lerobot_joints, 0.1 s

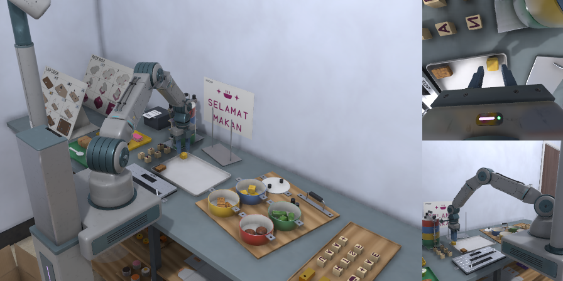R joints -28 61 -6 76 8 43 -66, 625 249 53, 0 0 -100, 100 -9 0, 40. Torso joints 607. Base. Camera -634 -1107 1091, 64 60 -47, 69 -73 1
{"j1.pos": -27.5, "j2.pos": 61.4, "j3.pos": -6.2, "j4.pos": 75.9, "j5.pos": 7.7, "j6.pos": 42.9, "j7.pos": -66.1, "grip.pos": 36, "t1.pos": 607.1, "forward.pos": 0.0, "left.pos": 0.0, "turn_left.pos": 0.0}

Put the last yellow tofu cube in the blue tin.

{"j1.pos": -27.4, "j2.pos": 64.0, "j3.pos": -5.9, "j4.pos": 74.8, "j5.pos": 7.8, "j6.pos": 41.3, "j7.pos": -65.7, "grip.pos": 36, "t1.pos": 607.2, "forward.pos": 0.0, "left.pos": 0.0, "turn_left.pos": 0.0}
